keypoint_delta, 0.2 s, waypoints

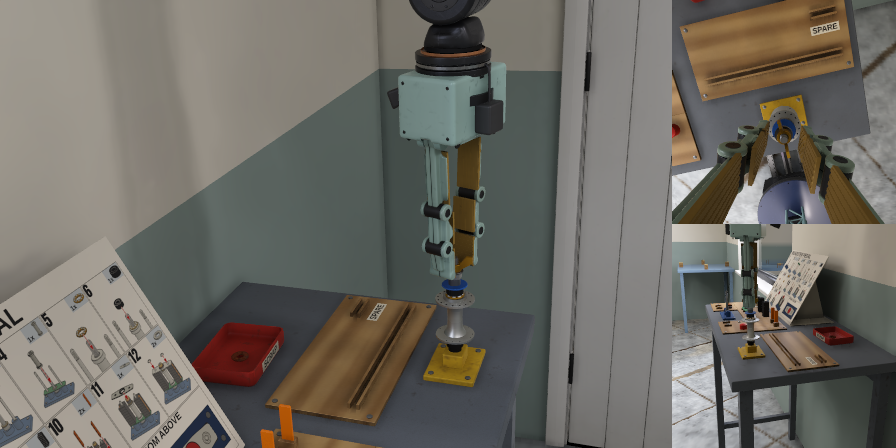R 128 439 970, 0 100 0, 65 0 76, 40. Camera 612, -2 37 93, 100 6 0

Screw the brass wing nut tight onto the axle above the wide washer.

R501499499521500524479500476
